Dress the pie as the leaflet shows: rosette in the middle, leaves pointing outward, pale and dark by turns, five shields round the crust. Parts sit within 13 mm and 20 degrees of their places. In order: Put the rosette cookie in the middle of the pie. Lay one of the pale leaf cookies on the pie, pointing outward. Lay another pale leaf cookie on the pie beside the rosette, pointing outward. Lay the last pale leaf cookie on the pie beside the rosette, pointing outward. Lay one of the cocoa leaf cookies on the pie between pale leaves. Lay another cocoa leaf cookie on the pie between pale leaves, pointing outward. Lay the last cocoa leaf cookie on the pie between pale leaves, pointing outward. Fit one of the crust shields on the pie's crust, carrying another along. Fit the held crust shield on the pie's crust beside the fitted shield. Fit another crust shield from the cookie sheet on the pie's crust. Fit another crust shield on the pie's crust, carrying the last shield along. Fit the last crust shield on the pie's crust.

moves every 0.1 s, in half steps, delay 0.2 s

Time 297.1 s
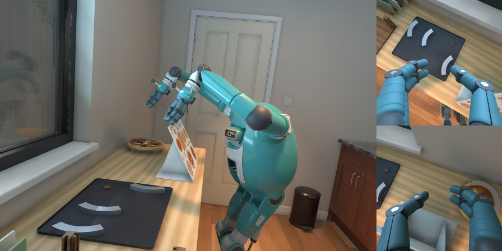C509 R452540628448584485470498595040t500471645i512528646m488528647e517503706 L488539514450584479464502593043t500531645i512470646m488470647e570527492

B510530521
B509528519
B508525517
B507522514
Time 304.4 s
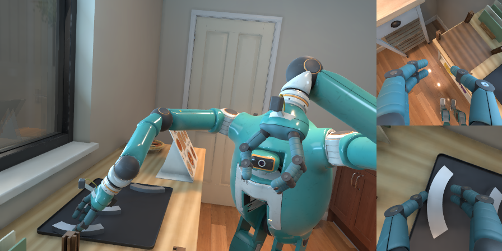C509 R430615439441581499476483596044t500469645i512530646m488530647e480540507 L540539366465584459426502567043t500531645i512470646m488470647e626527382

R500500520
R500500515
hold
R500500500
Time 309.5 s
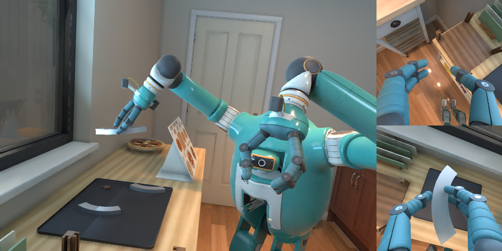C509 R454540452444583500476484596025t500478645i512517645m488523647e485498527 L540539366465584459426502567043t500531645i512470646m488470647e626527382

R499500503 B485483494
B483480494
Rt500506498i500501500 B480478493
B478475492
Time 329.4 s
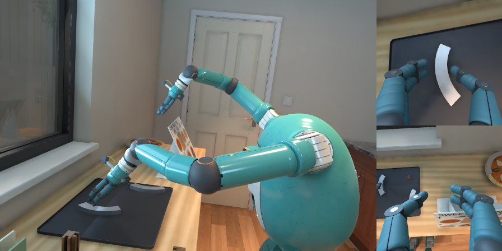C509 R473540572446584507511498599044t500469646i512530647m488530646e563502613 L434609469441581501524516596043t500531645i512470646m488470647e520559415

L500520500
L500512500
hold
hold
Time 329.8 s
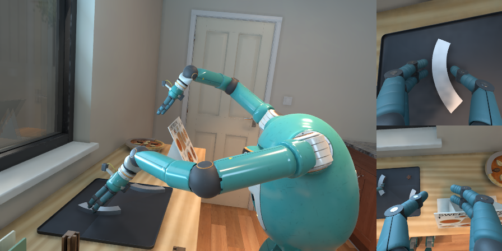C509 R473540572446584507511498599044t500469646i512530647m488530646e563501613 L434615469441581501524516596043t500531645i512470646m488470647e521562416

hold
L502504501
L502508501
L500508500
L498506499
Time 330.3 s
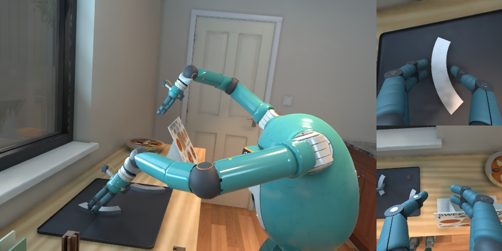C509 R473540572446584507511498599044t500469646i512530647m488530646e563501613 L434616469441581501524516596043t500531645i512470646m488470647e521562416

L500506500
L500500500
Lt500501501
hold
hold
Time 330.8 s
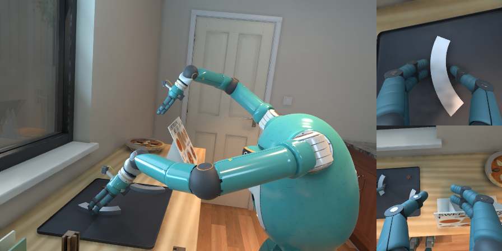C509 R473540572446584507511498599044t500469646i512530647m488530646e563501613 L434617469441581501524516596043t500530645i512470646m488470647e521563416

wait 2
Lt500498500i500502500m500503500
Lt500490500i500511500m500511500
Lt500497499i500502499m500502499
Lt500493498i500505499m500505499
Lt500494498i500504499m500505499
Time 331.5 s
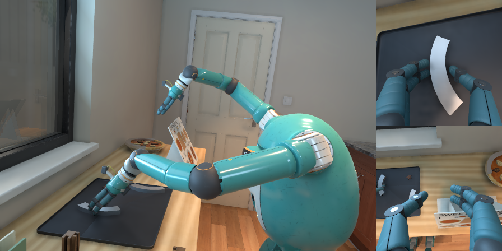C509 R473540572446584507511498599044t500469646i512530647m488530646e563502613 L434617469441581501524516596038t500528646i512473647m488474647e521563416

hold
R501500498
R496504472499500496500 L500490500i500502500m500505499
R492510439500500494500 L500478500
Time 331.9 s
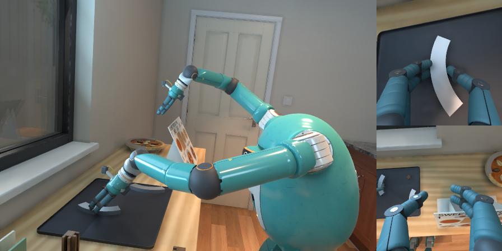C509 R473540572446584507511498599044t500469646i512530647m488530646e563501613 L434617469441581501524516596028t500523644i512479646m488476647e521563416

R488522417499502491500 L500464500t500496500m500506499
R487534412499502489500 L501454498m500506498
R490546415499502489500 L501436498t500495499i500502499
R491554420499502489500e453504442 L502418499t500494498i500503499m500507498
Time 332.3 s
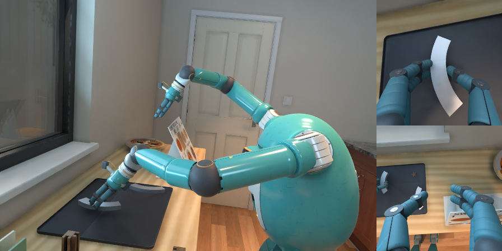C509 R471544558451587507511498599044t500469646i512530647m488530646e556501606 L434611470441581501524516596028t500523645i512479646m488477647e520561415

R491562428499500489500 L504408499
R491568433497500489500 L506404495499498498500
R491576441497502489500 L508402494
R491580447499502489500 L509402492
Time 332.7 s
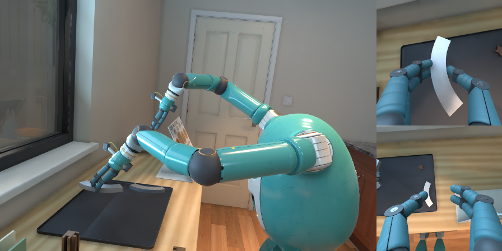C509 R470554542458590507512498599044t500469646i512530647m488530646e545502594 L435596469441581501524516596027t500522645i512479646m488477646e519552413

R493586456499500489500 L511402491
R495590463499500491500 L516402490501500498500
R497592470499502491500 L521404487
R497592474497502489500 L524406482
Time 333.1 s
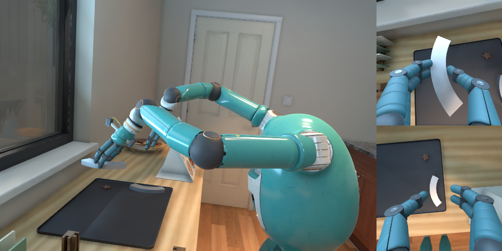C509 R468575529467594506513498599044t500469646i512530647m488530646e536510584 L437571467442581500523516596027t500522645i512479646m488477646e519541412

R495594482497500489500 L532410476
R496594486499500489500 L540414471499500498500
R498582493499500491500e486542479 L551428463
R499566498498502493500 L563442457
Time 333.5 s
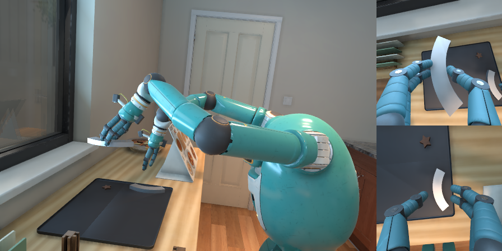C509 R467596524475597505514498599044t500469646i512530647m488530646e530522577 L444551463443582500523516596027t500522645i512479646m488477646e521531409

R501540498 L569462452
L567482453
R500500500 L543496467499500498500
L516500488
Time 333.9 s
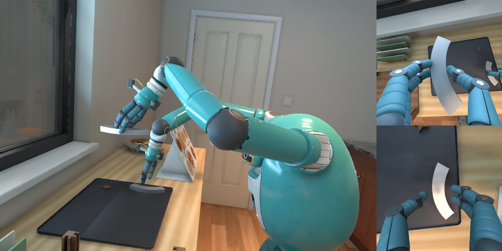C509 R468608523480598505515498599044t500469646i512530647m488530646e528530574 L456540455443582500523516596027t500522645i512479646m488477646e527525399

hold
hold
hold
hold
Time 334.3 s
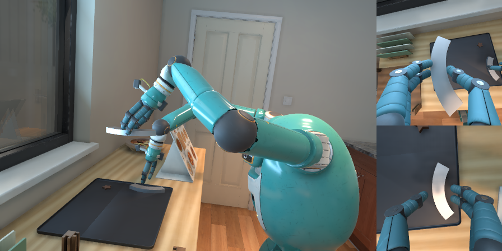C509 R467608524480598505515498599044t500469646i512530647m488530646e528530574 L461539451444583500523516596027t500522645i512479646m488477646e530524394

hold
R500498500
hold
hold
hold
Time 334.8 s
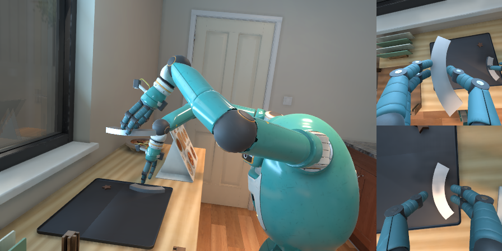C509 R468608523480598505515498599044t500469646i512530647m488530646e528530574 L461539450444583500523516596027t500522645i512479646m488477646e530524394

R499512498
R499524496
R501532498501498498500
R501532498
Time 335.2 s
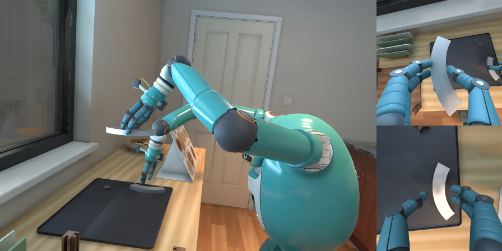C509 R467608523480598505515498599044t500469646i512530647m488530646e528530574 L462539451444583500523516596027t500522645i512479646m488477646e530524394

R500530500
R500524500
R500520500
R500516500
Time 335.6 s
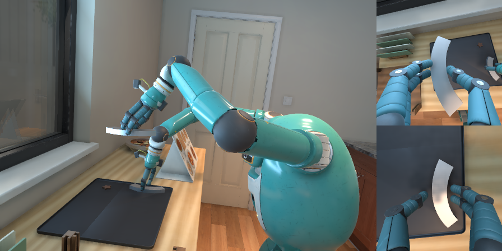C509 R467615523480598505514498599044t500469646i512530647m488530646e527534572 L461539451444583500523516596027t500522645i512479646m488477646e530524394

R500508500
hold
hold
R500502500
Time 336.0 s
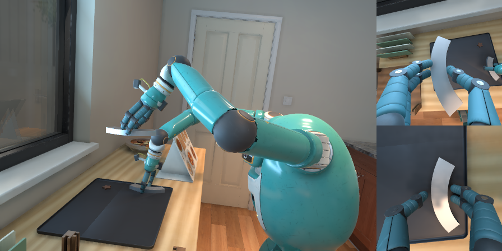C509 R467619523480598505514498599044t500469646i512530647m488530646e527536572 L461539451444583500523516596027t500522645i512479646m488477646e530524394

R500504500499502502500
hold
Rm500500501
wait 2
Rt500508500i500492500m500493501
Rt500502500i500499500m500499500
Rt500505499i500496499m500496499
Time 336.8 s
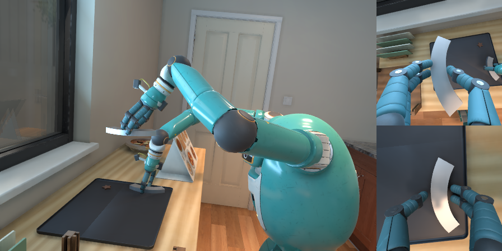C509 R467619523480598505515498599044t500469646i512530647m488530646e527536572 L462539450444583500523516596027t500522645i512479646m488477646e530524394

Rt500507498i500495499m500493499
hold
hold
Ri500495499
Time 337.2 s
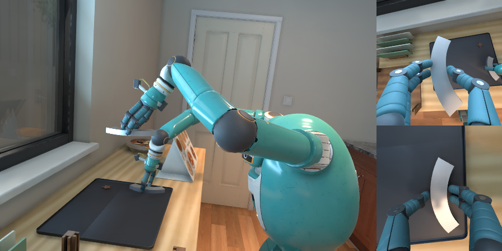C509 R467619523480598505515498599034t500475645i512525646m488527646e527536572 L461539451444583500523516596027t500522645i512479646m488477646e530524394

Rt500504499m500495499
R501496498
R500484500
R500464500499500502500t500505499m500496500
R500448500
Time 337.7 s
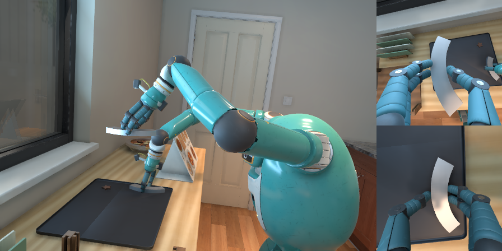C509 R468618523480598505515498599030t500476645i512524646m488524646e527536572 L461539451444583500523516596027t500522645i512479646m488477646e530524394

R501430502501498504500t500504499i500496499m500497499
R500410506501498509500t500503499i500497499m500498499
R503398509501498509500 L500500500
R505396512501498509500
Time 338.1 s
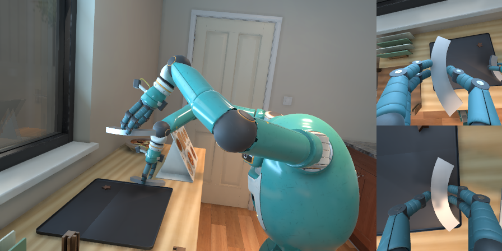C509 R467607523478597505514498599030t500476645i512524646m488524646e528529574 L461539450444583500523516596027t500522645i512479646m488477646e530524394

R504394516501496509500
R502394520501496509500e527440523
R503396526501498509500
R505398533501498509500
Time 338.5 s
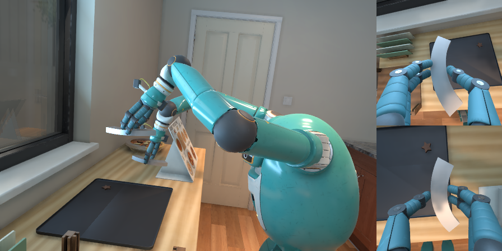C509 R468584526470595505512498599031t500476645i512524646m488524646e532517580 L461539450444583500523516596027t500522645i512479646m488477646e530524394

R506402542500498508500
R507406552500498508500
R508414563501496509500
R509426574501496509500
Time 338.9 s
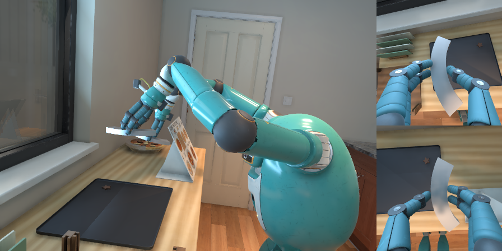C509 R469561533463593505510499599031t500476645i512524646m488524646e539505587 L461539450444583500523516596027t500522645i512479646m488477646e530524394

R510440585501498511500
R511456595501498511500e556488563
R511472600501498509500
R512486598502498507500
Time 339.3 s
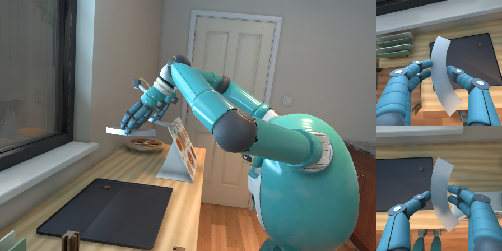C509 R470544549456590505508499600031t500476645i512524646m488524646e549501599 L461539450444583500523516596027t500522645i512479646m488477646e530524394

R507500571501498504500
R503498532
R500500506502500501500
hold
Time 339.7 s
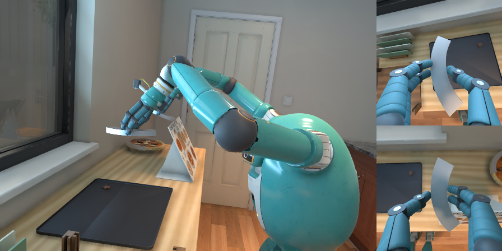C509 R473540569451587504506499600031t500476645i512524646m488524646e560502611 L462539451444583500523516596027t500522645i512479646m488477646e531524394

hold
hold
hold
hold
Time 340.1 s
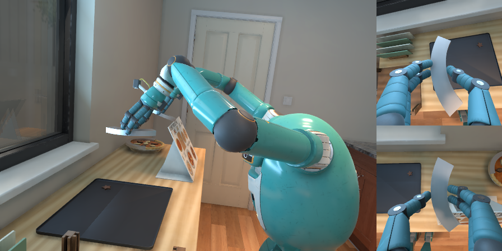C509 R473540570450587505506498600031t500476645i512524646m488524646e560502612 L461539450444583500523516596027t500522645i512479646m488477646e531524394

R498502499
hold
R499500502
hold
hold
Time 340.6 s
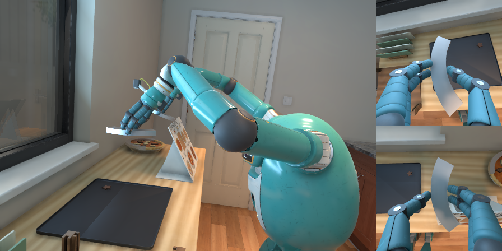C509 R472541570451587505506498600031t500476645i512524646m488524646e560502611 L461539450444583500523516596027t500522645i512479646m488477646e531524394

B500499500
B500498501
B499496501
B499494502
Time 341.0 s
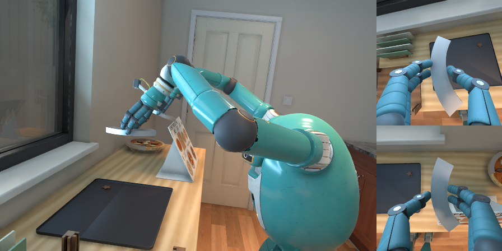C509 R472540570451587505506498600031t500476645i512524646m488524646e560502612 L462539451444583500523516596027t500522645i512479646m488477646e531524394

B499493502
B498491503
B498489503
B498488504
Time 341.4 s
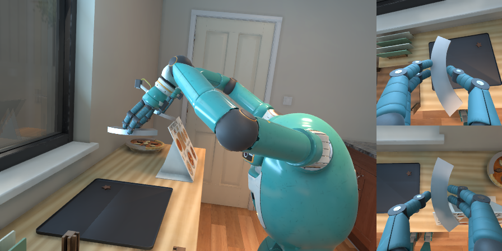C509 R473540572450587505506498600031t500476645i512524646m488524646e560502614 L463539452444583499523516596027t500522645i512479646m488477646e532524396

B498486504
B498485505
B497483505
B497482506
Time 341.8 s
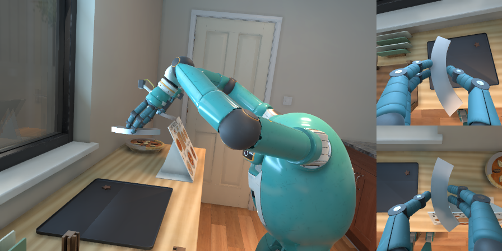C509 R473540575450587504505498600031t500476645i512524646m488524646e560502618 L464539456444583499522516596027t500522645i512479646m488477646e534524400

R502500501 B497480506
B497479506
B496478507
B496476508
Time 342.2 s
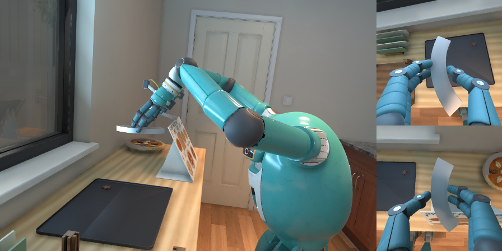C509 R474540581450587503503498600031t500476645i512524646m488524646e560502625 L467539462444583498520516597027t500522645i512479646m488477646e538524407

B496475508
B496474508
B496472508
Li500502500 B496471509
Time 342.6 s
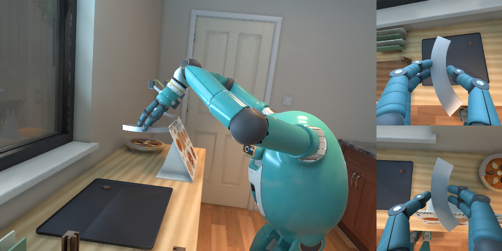C509 R475540589450587502500498600031t500476645i512524646m488524646e560502634 L471539469444583496518516597027t500522645i512479646m488477646e543524415

B495470509
B495469510
B495468510
B495467510
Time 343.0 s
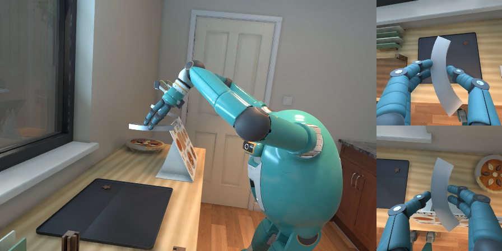C509 R475541598450587501498498600031t500476645i512524646m488524646e559502645 L475539478444583495515516598027t500522645i512479646m488477646e548524426

B495466510
B494465511
B494464511
B494464511
